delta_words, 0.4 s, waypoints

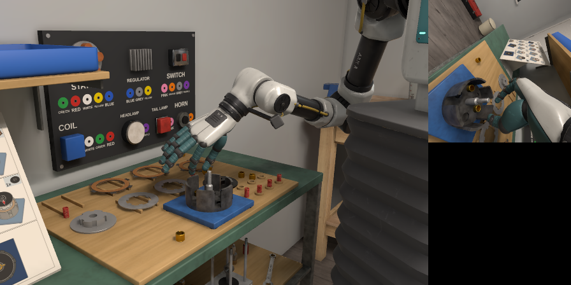R -36 297 844, -35 90 25, -65 -5 -76, 64, tips 22 24 125, 21 66 127, 4 139 114, -16 134 108, -35 118 91. Base. Camera 405, 0 27 96, 100 -1 0

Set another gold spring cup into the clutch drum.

R left 3 up 37 near 13 ccw 3 close 2t498503500i500501500m500500500r500500500l500500500 B500500500
